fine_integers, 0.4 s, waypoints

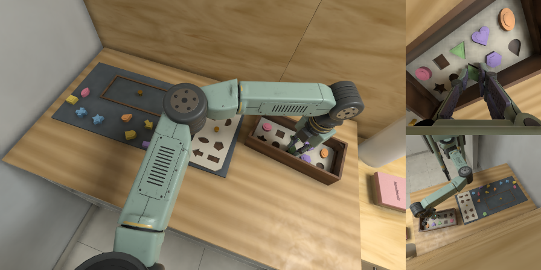R 723 -301 51, 0 0 -100, -65 -76 0, 21. Base. Camera 321 -78 660, 48 12 -87, 33 -94 5
72305,-30055,5144,-29450,10908,21,2108,0,0,0

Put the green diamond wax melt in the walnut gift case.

72356,-29975,4669,-29463,10882,2,0,0,4,0
